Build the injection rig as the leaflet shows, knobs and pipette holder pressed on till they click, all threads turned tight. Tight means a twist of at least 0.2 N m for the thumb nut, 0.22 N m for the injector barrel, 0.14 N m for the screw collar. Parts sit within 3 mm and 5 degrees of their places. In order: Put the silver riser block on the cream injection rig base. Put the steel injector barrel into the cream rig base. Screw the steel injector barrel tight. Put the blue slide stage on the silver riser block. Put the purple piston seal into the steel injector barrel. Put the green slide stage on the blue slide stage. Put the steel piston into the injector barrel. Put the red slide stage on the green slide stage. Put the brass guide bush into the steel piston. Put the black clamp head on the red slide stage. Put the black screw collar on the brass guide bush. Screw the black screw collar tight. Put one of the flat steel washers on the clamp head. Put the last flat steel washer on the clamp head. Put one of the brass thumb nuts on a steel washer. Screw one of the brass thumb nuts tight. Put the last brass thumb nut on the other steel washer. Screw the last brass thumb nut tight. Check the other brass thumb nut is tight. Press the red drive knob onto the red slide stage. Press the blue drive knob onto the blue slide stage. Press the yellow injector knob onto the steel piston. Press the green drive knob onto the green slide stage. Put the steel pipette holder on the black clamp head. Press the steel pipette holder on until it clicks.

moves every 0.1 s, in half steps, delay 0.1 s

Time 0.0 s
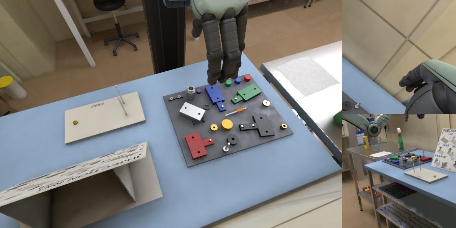C557 R520561323500600500537500407115t519487648i527625649m505626650r484626645e504568406

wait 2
Ri501500500m501500500r500488501
Ri502500500m502500500r500451492
Ri503500500m502500500r502430465
Rm502500500r503441438
Rr504472445
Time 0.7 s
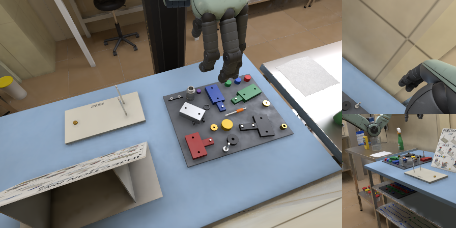C557 R520561323500600500537500407115t519487648i530625649m507626650r484563624e504568406

hold
Rr500500491
Ri500499500
R498500505500504500500t500504501i500494501m500496500
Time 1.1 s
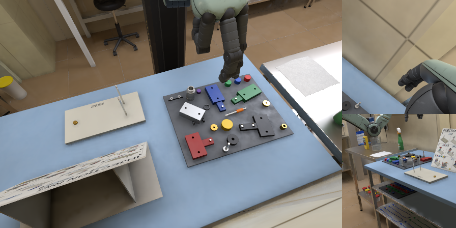C557 R520561323500600500537500407115t519487647i530625649m508626650r487548580e504568406

R495502515500512500500t500507501i500491501m500493500
R492522523500520500500t500510501i500489500m500490500
R492554527500526500500t500510500i500489500m500489500
R491580530500528500500t500510500i500490500m500489500
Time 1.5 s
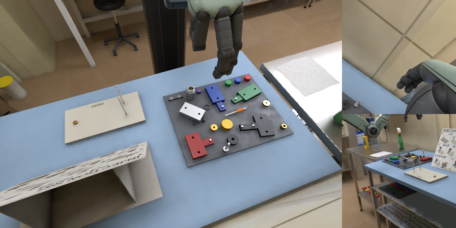C557 R518564326500600500526500403100t520496649i530613650m508617650r487548580e506574412

R490590528500532500500t500510500i500490500m500489500
R490592528501534502500t500511500i500490500m500489500
R492592527501532502500t500511500i500496500m500490500
R491594525500532500500t500504500i501496500m500495500
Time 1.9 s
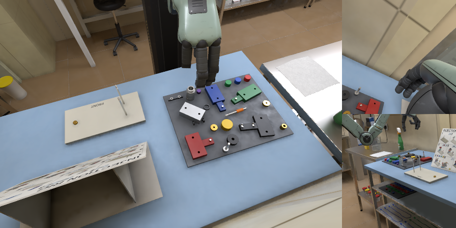C557 R516584333500600500501500400073t520509649i530600650m508603650r487548580e508587428

R493594525500534500500t500503500m500497500
R492594523501534502500i500498500
R492594523500532500500t500507500i499497500m500496500r500500498
R493592520500532500500t500502500i500499500m500499500r499500500
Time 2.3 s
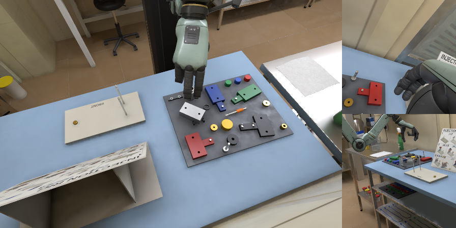C557 R514605338500600500475500403066t520513649i531598650m508598650r487548580e509594443

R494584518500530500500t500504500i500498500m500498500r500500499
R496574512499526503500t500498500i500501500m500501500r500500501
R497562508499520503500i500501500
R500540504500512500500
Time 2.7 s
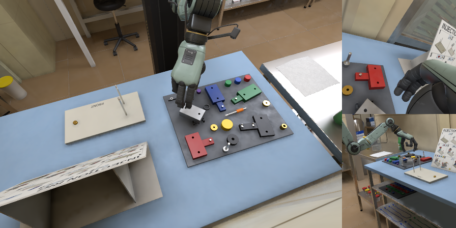C557 R513623341500600500455500411061t520516649i531597650m508597650r487548579e510597450

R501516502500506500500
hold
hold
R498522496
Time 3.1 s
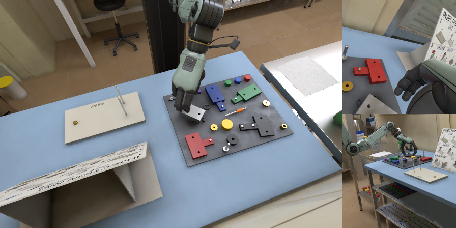C557 R513627342500600500451500413063t520515649i531597650m508597650r487548580e510597451

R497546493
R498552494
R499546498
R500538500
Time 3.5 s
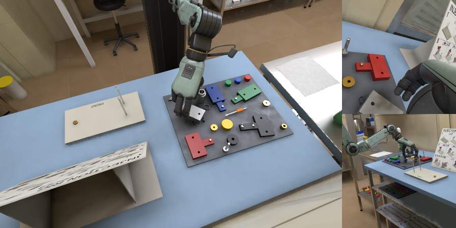C557 R513636341500600500451500413063t520515649i531597650m508598650r487548580e510597452

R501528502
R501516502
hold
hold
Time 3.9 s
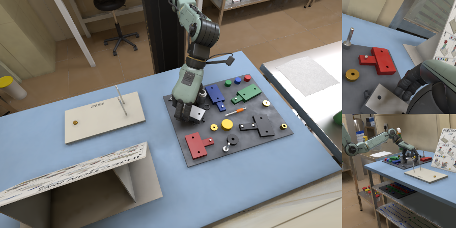C557 R513641341500600500451500413063t520515649i531597650m508598650r487548580e510598453

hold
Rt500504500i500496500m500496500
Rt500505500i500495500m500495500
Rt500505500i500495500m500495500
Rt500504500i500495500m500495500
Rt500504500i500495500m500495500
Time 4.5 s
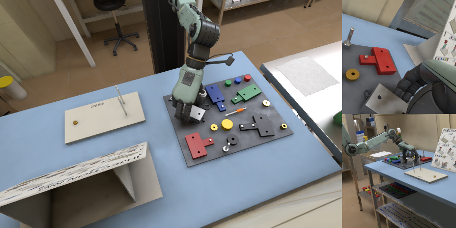C557 R513641341500600500451500413054t520520649i531592650m508592650r487548580e510598453

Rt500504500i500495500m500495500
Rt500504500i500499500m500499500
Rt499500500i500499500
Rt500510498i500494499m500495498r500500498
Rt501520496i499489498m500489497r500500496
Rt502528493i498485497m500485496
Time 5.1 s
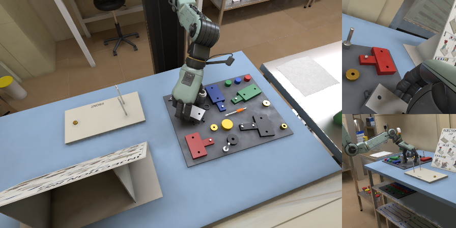C557 R513641341500600500451500413045t520524649i531588650m508589650r487549578e510598453

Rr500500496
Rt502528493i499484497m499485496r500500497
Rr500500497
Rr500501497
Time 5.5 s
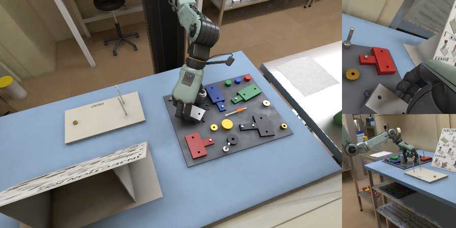C557 R513641341500600500451500413044t520524649i531587650m508588650r487549573e510598453

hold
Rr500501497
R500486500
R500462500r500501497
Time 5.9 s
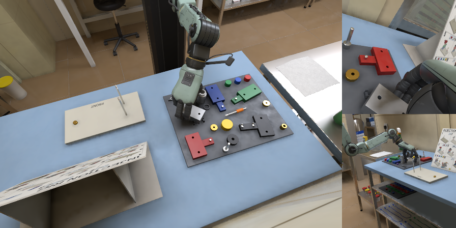C557 R513641341500600500451500413044t520524649i531587650m508587650r487550570e510598453

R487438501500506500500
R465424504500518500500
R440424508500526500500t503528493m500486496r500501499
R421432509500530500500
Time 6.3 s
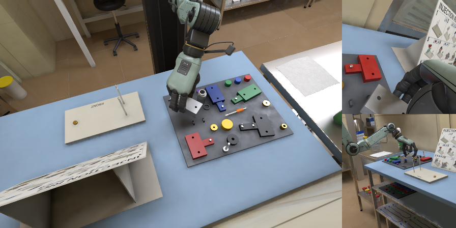C557 R506626342500600500441500419044t520524649i531587650m508587650r486551568e509597450

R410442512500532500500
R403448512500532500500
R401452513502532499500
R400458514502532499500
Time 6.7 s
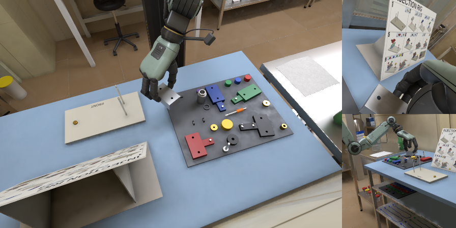C557 R485615345501600500424501436044t520524649i531587650m508587650r486551567e505595445

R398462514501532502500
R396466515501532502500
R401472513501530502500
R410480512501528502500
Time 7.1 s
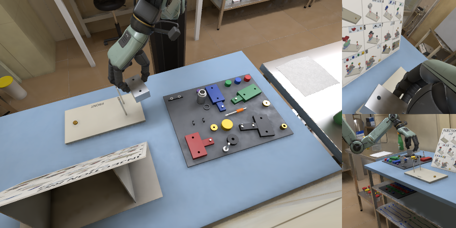C557 R462608348501600500411501455044t520524649i531587650m508587650r486551567e498592439

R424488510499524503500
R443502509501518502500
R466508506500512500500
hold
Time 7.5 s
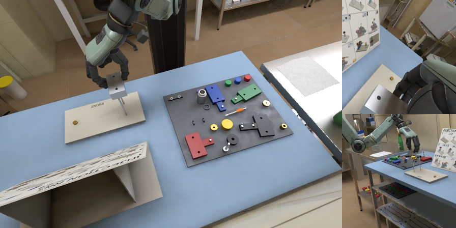C557 R449608349501600500405501469044t520524649i531587650m508587650r486551567e494591437

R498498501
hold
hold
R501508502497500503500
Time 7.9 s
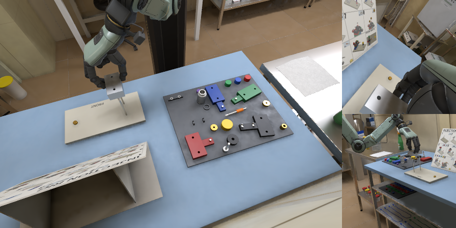C557 R449608349501600500405501469044t520524649i531587650m508587650r486551567e494591437

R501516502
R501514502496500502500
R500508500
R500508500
